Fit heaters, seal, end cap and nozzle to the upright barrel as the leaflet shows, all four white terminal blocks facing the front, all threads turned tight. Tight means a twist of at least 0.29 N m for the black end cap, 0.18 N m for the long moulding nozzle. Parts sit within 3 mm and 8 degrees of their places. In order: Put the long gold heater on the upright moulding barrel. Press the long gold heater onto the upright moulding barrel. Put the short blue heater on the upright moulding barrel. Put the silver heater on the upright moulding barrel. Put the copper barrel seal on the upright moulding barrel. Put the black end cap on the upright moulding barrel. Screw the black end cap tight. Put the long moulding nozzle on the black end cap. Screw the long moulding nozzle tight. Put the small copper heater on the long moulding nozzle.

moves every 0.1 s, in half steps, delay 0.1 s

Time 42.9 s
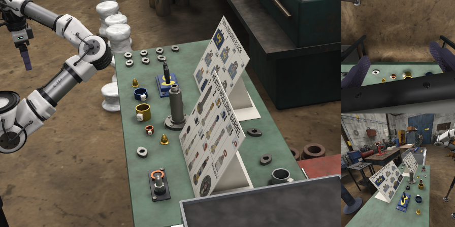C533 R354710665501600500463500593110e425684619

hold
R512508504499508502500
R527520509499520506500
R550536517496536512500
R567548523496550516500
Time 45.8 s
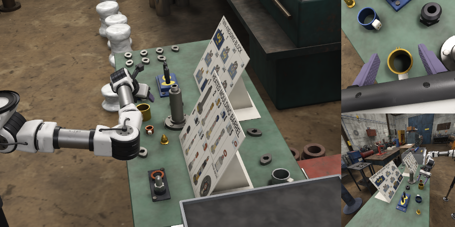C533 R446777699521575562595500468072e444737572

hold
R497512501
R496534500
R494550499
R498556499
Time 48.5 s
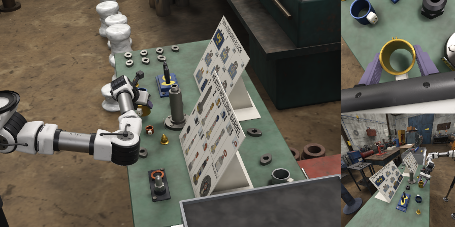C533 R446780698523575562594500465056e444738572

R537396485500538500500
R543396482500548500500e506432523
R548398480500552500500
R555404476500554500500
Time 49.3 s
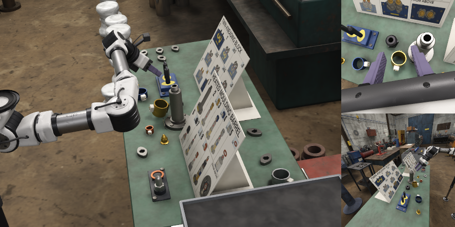C533 R465743690555575536556500417046e445716581

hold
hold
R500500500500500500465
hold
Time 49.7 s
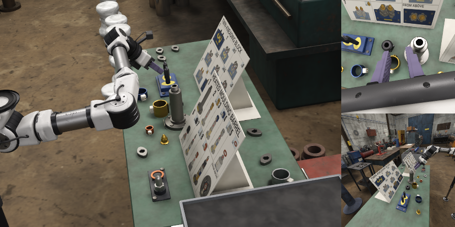C533 R467742689557575533551500414014e445715581

hold
R498518508500508500540
R496540516500516500540
R495566527500524500540
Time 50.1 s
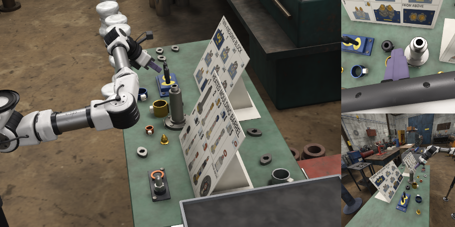C533 R467743690557575532549500413000e445715582

R493582532500530500540
R491592536500534500540
R492594534500536500540
R492592529499534502500
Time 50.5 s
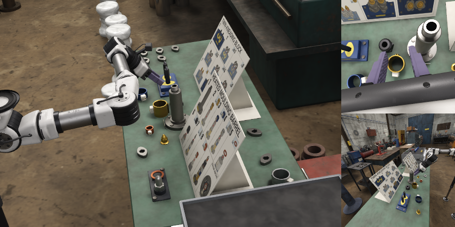C533 R465759696562575520530500405046e444721595

R492586525499530502500
R494568517498522499500
R497548510499514497500
R498526504500506500500
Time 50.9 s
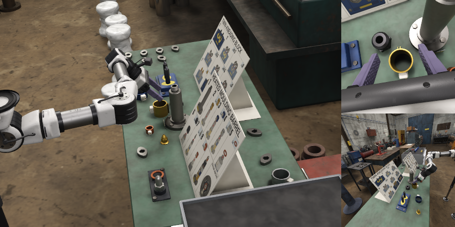C533 R464776701565576506509500400072e440729608

hold
hold
hold
R503516499
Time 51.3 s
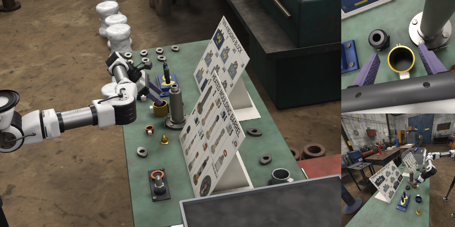C533 R464780702565576504507500400072e439731610

R503534499
R501546498
R500544500
R500534500
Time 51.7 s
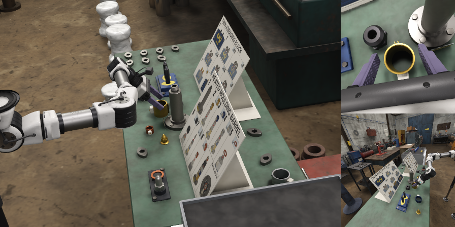C533 R464787701565576504507500400072e439734609

R500524500
R500514500
hold
hold
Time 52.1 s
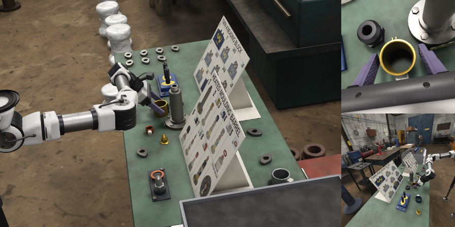C533 R464791702565576504507500400072e439737610

R500498500501502498460
R500498500501502498460
R500500500500500500460
R500500500
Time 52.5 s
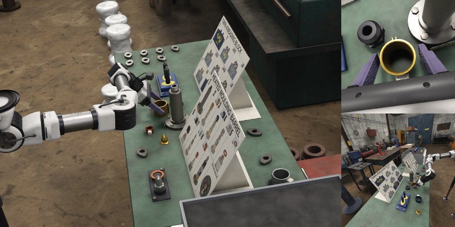C533 R464791702566575504506500400072e439737610

hold
R500500500500500500460
R500500500500500500490
R500500500500500500490
R500500500502500501490
hold
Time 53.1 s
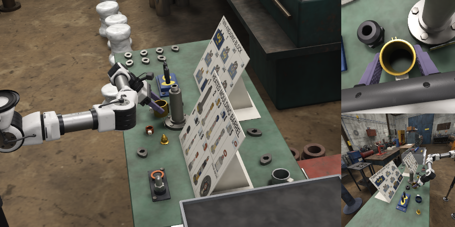C533 R464791701565575504506500400056e439737610

hold
hold
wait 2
R499476502500500500500
R500450500
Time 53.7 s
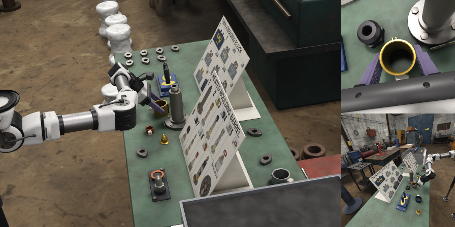C533 R464791701565576504506500400056e439737609

R502418496
R505400491500498500500
R511390488
R517388480500496500500
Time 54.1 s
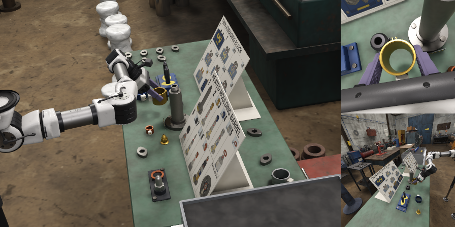C533 R465773701565576505507501400056e440729608

R522390475500496500500
R525392473500494500500
R531396466500494500500
R540406457500494500500
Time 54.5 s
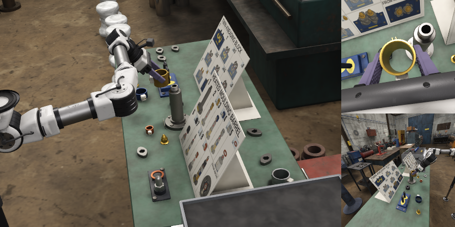C533 R470750695565576507511500401056e442718602

R551440445
R555480441501496498500
R543514455501496498500
R523530476
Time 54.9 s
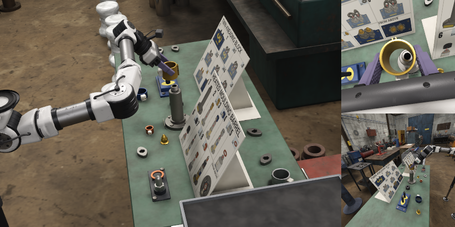C533 R481741683565575510514501401056e444713588

R506526492
hold
hold
hold
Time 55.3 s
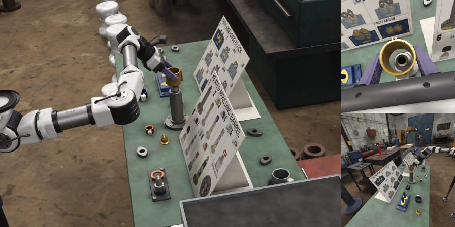C533 R482745682565575510514501401056e444715587

hold
R502518501497496501500
R502536501496494500500
R502542501
R500538500
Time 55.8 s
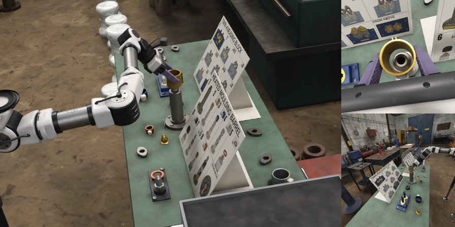C533 R482750683565576510517499401056e444717586

R498538499
R501540498
R501556498
R503574499
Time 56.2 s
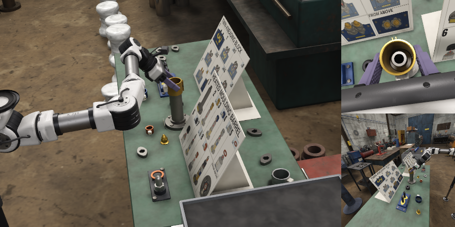C533 R482758683564576510517499402056e445722586

R503586499
R503588499
R503580499
R504568500
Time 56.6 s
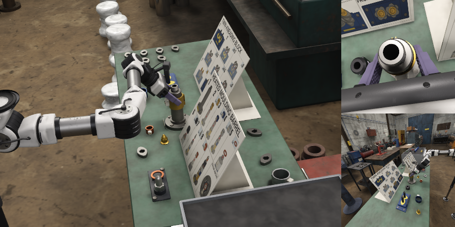C533 R482776683565576510517499402056e444731585

R505548498
R505532498500502500513
R505516498
hold
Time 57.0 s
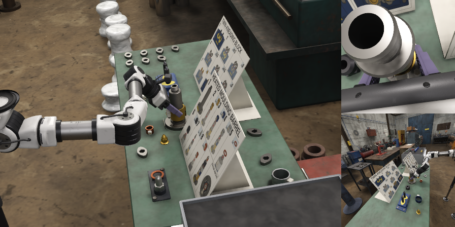C533 R482785683564576510517499401056e444735586

R505502498500500500500
hold
hold
hold
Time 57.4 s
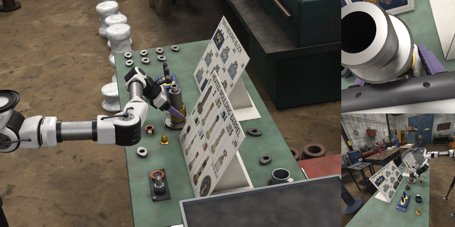C533 R482786682565576510517499401069e444735586

hold
R497480501
R496456500
R494432499
R492418498
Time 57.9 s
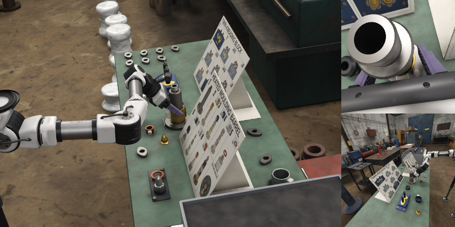C533 R482781682565576510517499401069e444733585

R489406499
R489402499
R489404499
R491414500
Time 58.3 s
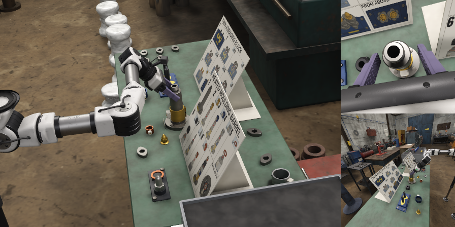C533 R480762682565576510517499401069e445723585

R493434501
R496454500
R498476499
hold
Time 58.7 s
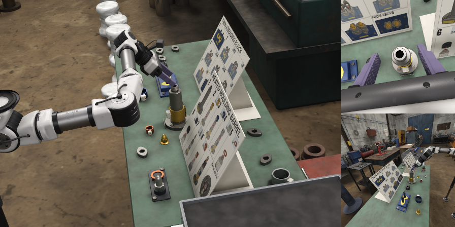C533 R478748682565576510517499401069e444716586

hold
hold
B500503500
B501509500
B502515500
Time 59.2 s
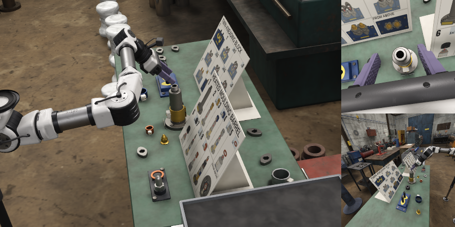C533 R478747682565576510516499401069e444715586

R501500503 B503522500
B504527500
B505532500
B505536500
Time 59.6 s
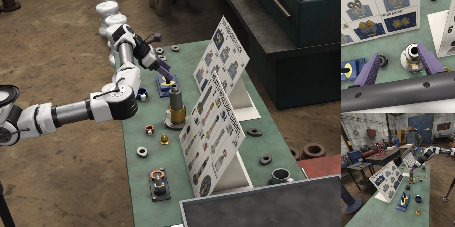C533 R476747692565576510516499401069e442715595

B506539500
B506541500
B506542500
B506542500
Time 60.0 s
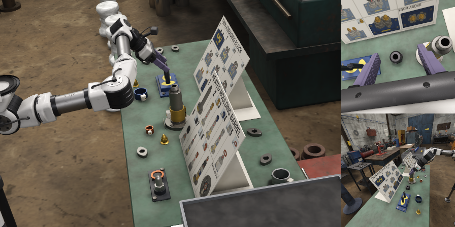C533 R472747708565576510516499401069e439715611

B506542500
B506540500
B505537500
B505533501
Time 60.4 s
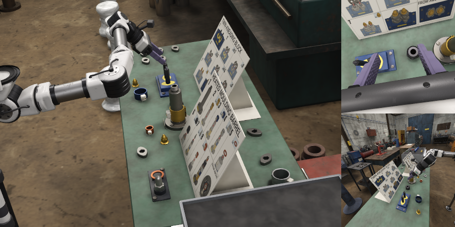C533 R468747726565576510516499401069e434715628

B504529500
B503524500
B502518500
B502512500
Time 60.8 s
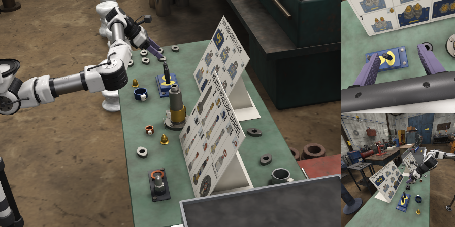C533 R465747738565576510517499401069e431715642

hold
hold
hold
hold
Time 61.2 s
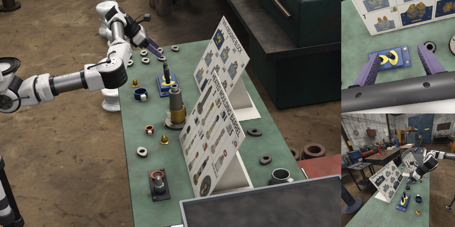C533 R465747739565576510516499401069e431715643

hold
R493510501500490504503
R486520502499480511500
R478532504495468518500
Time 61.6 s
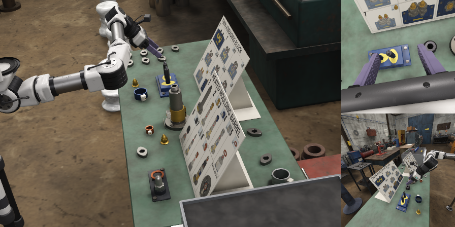C533 R464748739563577513521499402071e431716642

R470540507494458521500
R466544505491454522500
R465544502488452523500
R463546501486452522500
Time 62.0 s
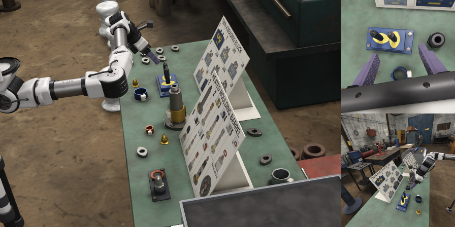C533 R458756740545586524549499413072e431721637

R462548501484450523500
R460548500482448522500
R461550498480446521500
R462554496477444518500
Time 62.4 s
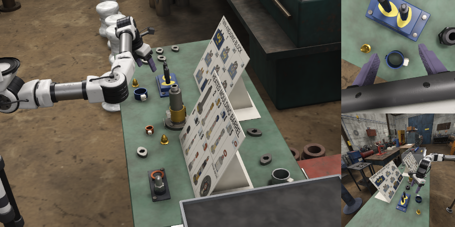C533 R450767740521595524577499437072e431726636

R462556496474442516500
R464558495473444513500
R470558493472446510500
R480552494477456506500
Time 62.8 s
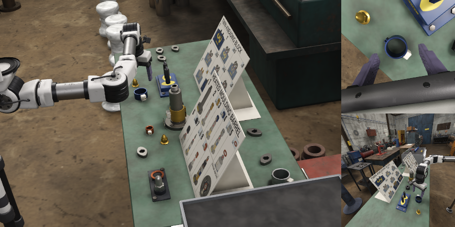C533 R442779739503599510596500473072e431729642

R488542496483468503500
R495524497491482500500
hold
R503500499500500500500
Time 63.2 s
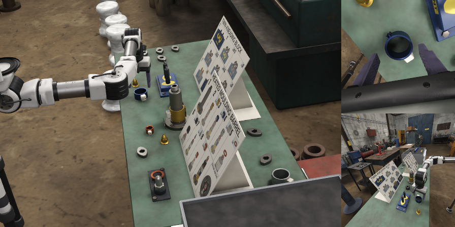C533 R440786738500600499600500493072e430730648

hold
R500502500
R500512500
R502526501
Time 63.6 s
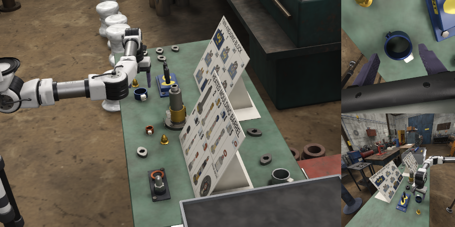C533 R440786738500600499600500493072e430730648

R502532501502500501500
R500530500
R501524498
R500518500
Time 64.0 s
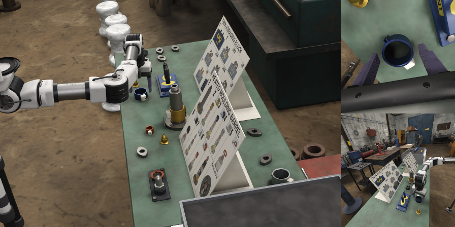C533 R440792738499600500600501493072e430733647

R500510500
R500504500
hold
R500500500500500500460
R500500500500500500460
R500500500500500500460
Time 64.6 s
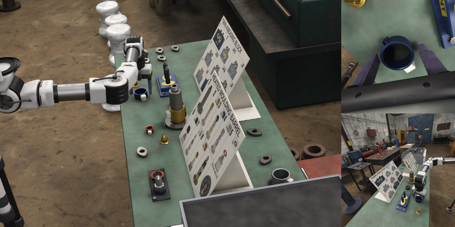C533 R440794738500600500600500493072e430734647

hold
R500500500500500500460
R500500500500500500490
R500500500500500500490
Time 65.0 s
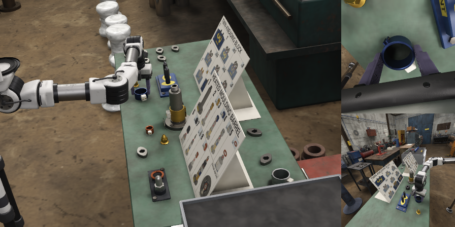C533 R440794738500600500600500493056e430734647

R500500500500500500490
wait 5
R500478500
R500454500
R503428495500506500500e503472495
R510416485500514500500
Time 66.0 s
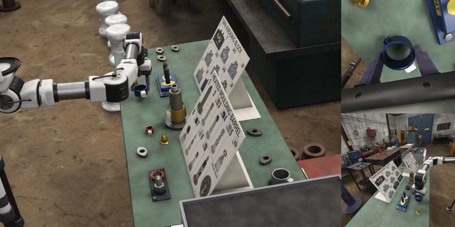C533 R440786737500600500600500491056e430730647

R525414465500532500500
R536422447497548501500
R545430433497558501500
R549436431500564500500
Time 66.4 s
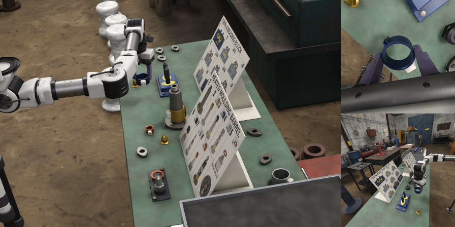C533 R446771729500600500594500466056e431724642

R550438429500566500500e498458443
R550438429497566501500e493442447
R550438429497566501500
R550440429500566500500
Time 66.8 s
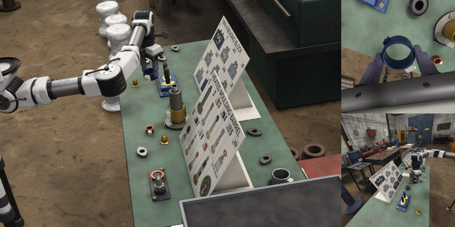C533 R457758714500600500568500426056e431715630

R551444427500566500500e484444452
R552446425499566502500e481440454
R554450422499568502500
R554462420498568499500
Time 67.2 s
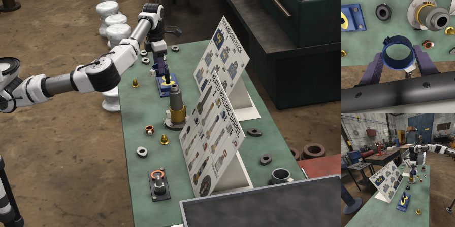C533 R468746699499600500525501403056e428704620

R554484425498566499500
R549506431500560500500
R534526452499546502500
R517532475500530500500
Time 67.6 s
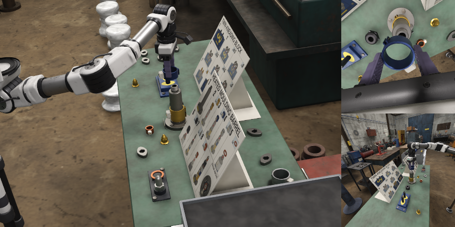C533 R478744683500600500479500402056e425701612

R505522494498514499500
R501508498
R500500500500500500500
hold
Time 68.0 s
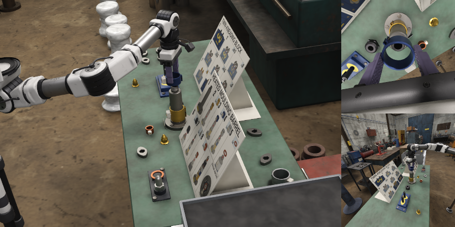C533 R480748682500600500470500405056e425703611

R500502500
R502518501501500498500
R503536499
R503542499503500499500
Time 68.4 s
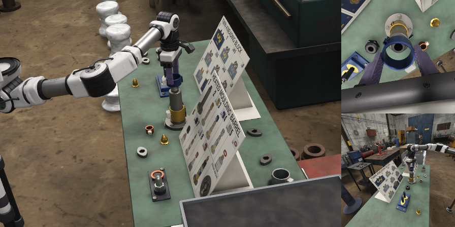C533 R480752682501600500470500405056e425704610

R500538500
R500534500
R500536500
R500550500
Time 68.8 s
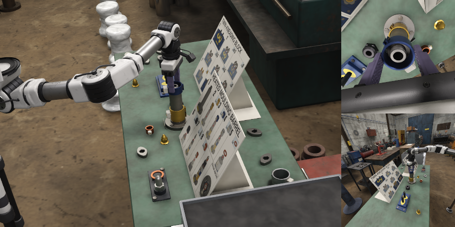C533 R480760682501600501470502405056e426709608

R500564500
R502564501
R503554499
R503538499
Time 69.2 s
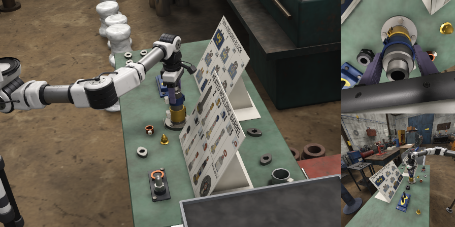C533 R480771682500600501470501405056e426713608

R503526499498500499514
R503514499
hold
hold
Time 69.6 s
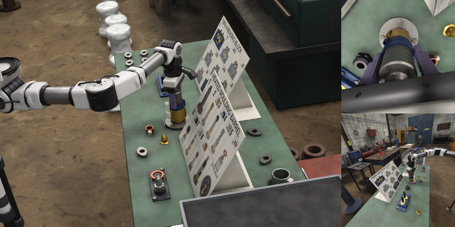C533 R480776682501600501470501405056e426716608

hold
hold
hold
hold
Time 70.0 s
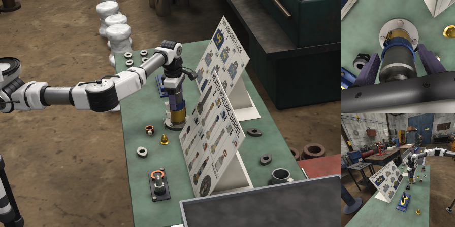C533 R480776682501600501470501405070e426716608

hold
R500476500
R498450499
R498422499
R501406498e495462504
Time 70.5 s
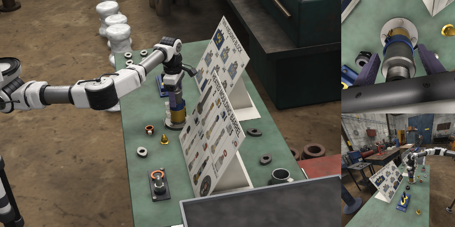C533 R480771682501600501470501405070e426714608

R506398488499496497500
R515404472499490493500
R528418445497482487500
R540436422497476480500
